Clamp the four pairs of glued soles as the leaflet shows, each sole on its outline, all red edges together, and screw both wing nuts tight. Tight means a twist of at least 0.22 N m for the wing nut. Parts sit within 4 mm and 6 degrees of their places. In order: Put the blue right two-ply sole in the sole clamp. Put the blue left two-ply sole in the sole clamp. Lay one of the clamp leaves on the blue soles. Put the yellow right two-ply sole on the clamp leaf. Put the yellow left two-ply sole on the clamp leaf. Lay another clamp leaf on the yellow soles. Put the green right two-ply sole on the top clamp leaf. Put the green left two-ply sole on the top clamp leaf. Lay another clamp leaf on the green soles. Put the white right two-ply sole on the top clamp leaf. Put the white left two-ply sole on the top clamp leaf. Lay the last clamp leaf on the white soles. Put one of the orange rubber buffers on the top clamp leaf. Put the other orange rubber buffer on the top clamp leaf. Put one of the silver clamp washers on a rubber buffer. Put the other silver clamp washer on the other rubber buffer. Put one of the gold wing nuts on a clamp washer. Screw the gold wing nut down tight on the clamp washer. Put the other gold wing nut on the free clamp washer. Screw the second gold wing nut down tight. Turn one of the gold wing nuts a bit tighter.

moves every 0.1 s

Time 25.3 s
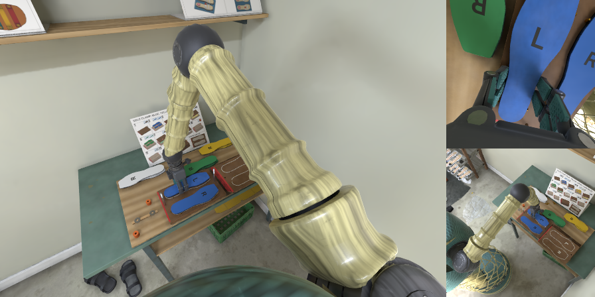C542 R443696396500600500554500416057e483529363

R499506499500500500517
hold
hold
hold
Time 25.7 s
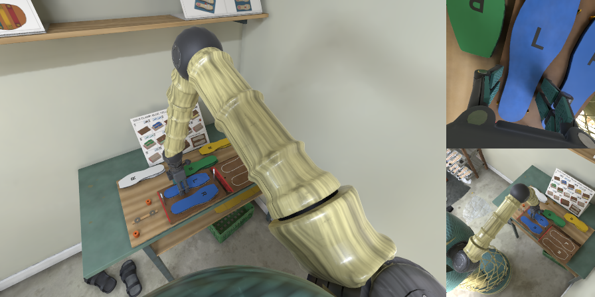C542 R442697396500600501554500416074e483531363

hold
R500500500
hold
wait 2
R500488500
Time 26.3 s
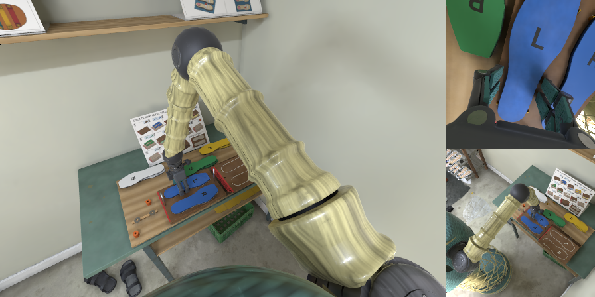C542 R442697396501600500554500416074e483531363

R501475500
R505463500501500501500
R512459499502500503538
R524465500504499507500
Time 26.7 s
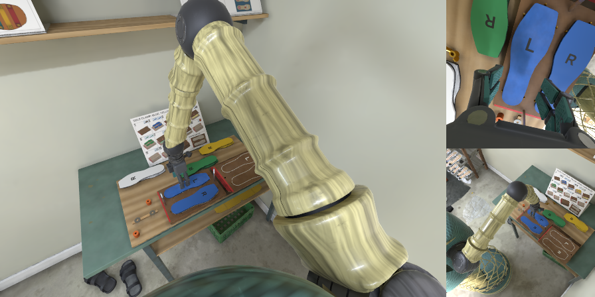C542 R446681396497600504554505416080e488518360

R537477501507499510500
R547488502509499512500
R553493501510499513500
R556496501510499514500e543488510
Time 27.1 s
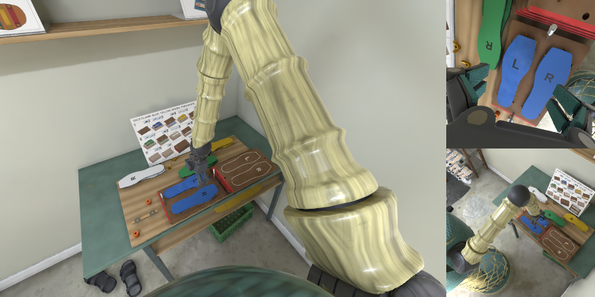C542 R467675396478596518553527420112e503506360

R556496501511499515500e545494512
R556496501512499514500e542498512
R556496502512501512500e540502511
R557495502513502510500e537506511
